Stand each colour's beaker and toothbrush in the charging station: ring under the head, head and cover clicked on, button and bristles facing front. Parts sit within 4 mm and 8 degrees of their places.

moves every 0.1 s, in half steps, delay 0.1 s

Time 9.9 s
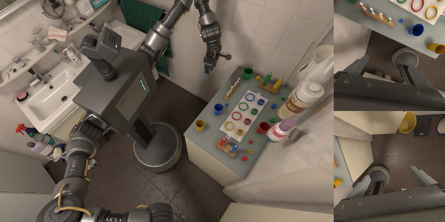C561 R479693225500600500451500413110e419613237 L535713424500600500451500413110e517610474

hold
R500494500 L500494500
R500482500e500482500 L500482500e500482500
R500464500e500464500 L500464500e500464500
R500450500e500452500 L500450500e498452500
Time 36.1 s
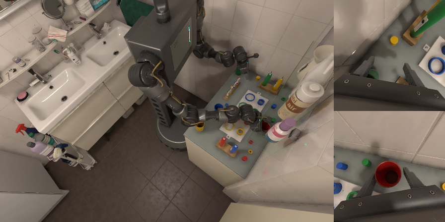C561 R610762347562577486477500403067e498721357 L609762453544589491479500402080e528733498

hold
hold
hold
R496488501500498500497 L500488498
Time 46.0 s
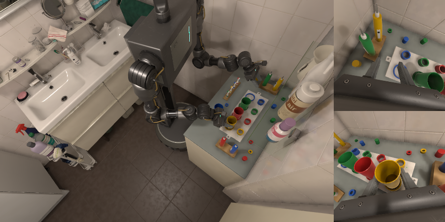C561 R563756357580559491488500401055e443734370 L617749423553579470450500413048e525733473

R498518500 L559504562508500515500
R500518500 L563504543510502515500
R502516500 L559506518508502513500
L550508495505502507500
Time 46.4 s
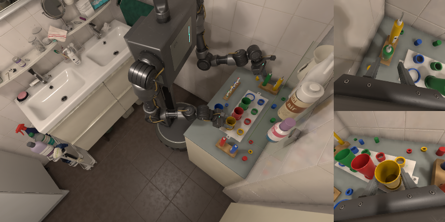C561 R563759358581558490488499401055e441734370 L628750432545585473449500414048e532731466

L536508487
R498500500 L519504489
L507500495500500500500
hold
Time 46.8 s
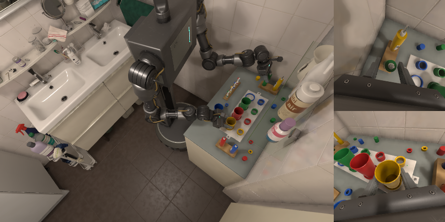C561 R563760358581558490488499401055e441734370 L635751431543587474449500414048e540728463

hold
hold
R500500500500500500519 L498500500500500500473
hold
hold
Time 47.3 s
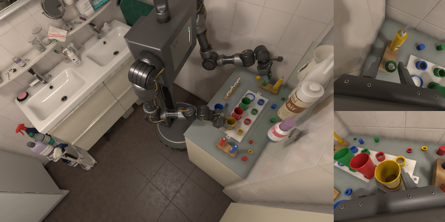C561 R563760358581558490488499401055e441734370 L635751431543587474449500414047e541728463

hold
hold
hold
R490494501 L500486500500500500493
R470482504 L500460500500500500504
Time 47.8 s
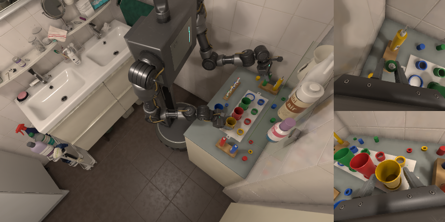C561 R563760358581558490488499401074e441734370 L635751431543587474449500414027e540728463

R445472494499506496500 L497434492500498500500
R425468472499516492500 L489420477500494500500
R419470445498524488474 L476428459500490500500
R424474420499528490500 L465450440500486500500
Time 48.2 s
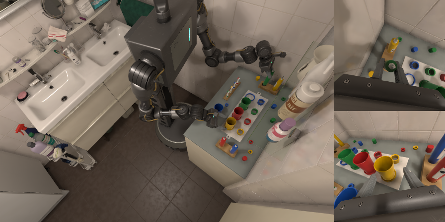C561 R552755355582555484482499402074e432733372 L633739428544587476451500413027e547727468

R439478402499526494500 L459472429498484500500
R457478395500524498500 L459488425498482500500e554476527
R480482404502520500500 L461494425498480500500
R503488423502516500500 L459500425500478500500
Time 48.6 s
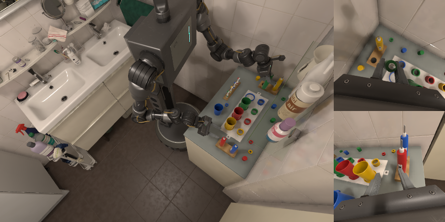C561 R541750336580552470465500406048e421730369 L626733415547586481461500408027e557723477

R523498446500510502500 L459504425500476500500
R532506469 L459506423498474502500
R528510484 L456510419498470502500
R515506494 L453512414498466500500
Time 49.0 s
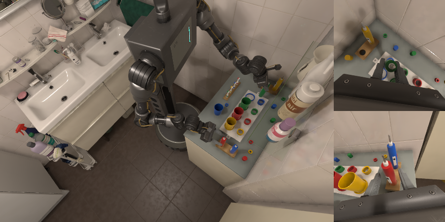C561 R545750326578553466460500408048e426731363 L618734400549587489478500402027e569716474

L455514415500462498500
L458518421500462500500
L469522440500468500500
L478526459498476500500
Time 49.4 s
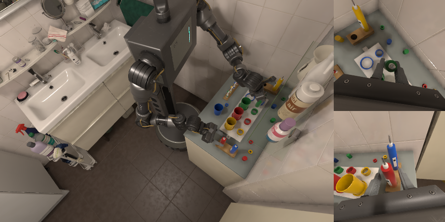C561 R546750326578553466460500408048e428731362 L609738384550586502503500400027e573708458

L489520479498486500500
L495512493
hold
hold
